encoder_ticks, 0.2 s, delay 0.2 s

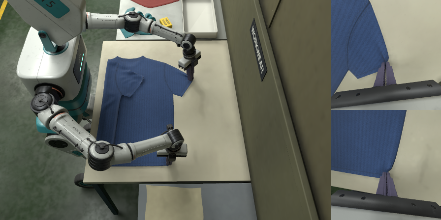R joints 92 44 -111 72 -80 75 -64, 529 -330 14, -8 0 -100, 100 0 -8, 2. L joints 79 15 -84 38 84 -76 -22, 657 172 16, 11 -11 -99, 70 71 0, 4. Torso joints 340. Base. Camera 509 -831 1310, 0 52 -85, 100 0 0
3092,2547,782,2869,1137,2905,1320,2,2944,2214,1096,2480,3004,1189,1798,4,340,0,0,2048

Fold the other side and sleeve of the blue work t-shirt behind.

3090,2554,780,2881,1133,2899,1324,2,2944,2214,1093,2488,3000,1187,1801,6,340,0,0,2048
